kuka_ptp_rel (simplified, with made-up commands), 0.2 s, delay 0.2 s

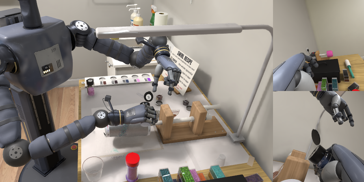R joints 44 19 -66 97 -18 -24 82, 579 127 178, 44 67 -59, 62 25 75, 0, tips 16 45 120, 23 54 122, 5 45 121, -12 53 122, -26 52 108. L joints 59 31 -30 99 64 -68 26, 625 91 350, 15 -54 -83, -87 33 -37, 48, tips 15 -4 124, 15 -90 124, 6 -44 75, -10 -40 66, -22 -39 60. Torso joints 660. Base. Camera 921 -549 811, -45 70 -56, 83 56 3

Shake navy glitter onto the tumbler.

R: PTP_REL {A1 5.65, A2 1.51, A3 -5.86, A4 1.17, A5 0.98, A6 -4.20, A7 -6.88}
